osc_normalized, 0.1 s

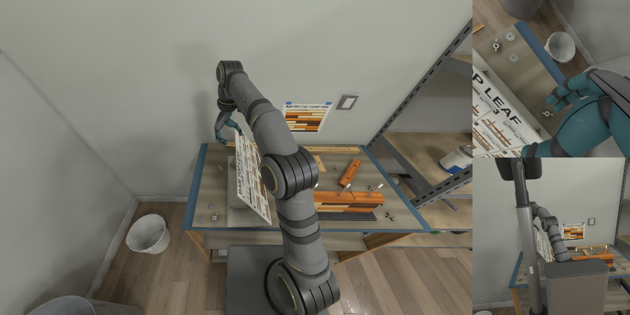R 473 177 336, 5 -50 -86, -10 86 -50, 54, tips 12 6 105, 18 72 105, 4 73 106. Base. Head 0 47. Camera 19 165 712, 68 0 -73, 0 -100 0

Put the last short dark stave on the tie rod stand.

[0.005, -0.010, 0.002, 0.000, 0.000, 0.000, -0.33, 0.000, 0.000, 0.000, 0.000, 0.000, 0.000, 0.000, 0.000, 0.000, 0.004, -0.124, -0.003, 0.000, 0.000]
